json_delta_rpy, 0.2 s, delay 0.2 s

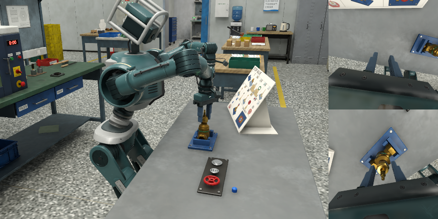R 356 1 939, -1 -1 -100, -51 -86 1, 46. L 329 271 1011, 0 0 -100, 0 -100 0, 32. Base. Camera 557 -1316 1434, -27 91 -32, 96 28 -1

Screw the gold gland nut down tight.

{"right": {"position": {"x": -0.2, "y": -0.5, "z": -0.9}, "rotation": {"roll": 0.6, "pitch": 0.1, "yaw": 22.7}}}
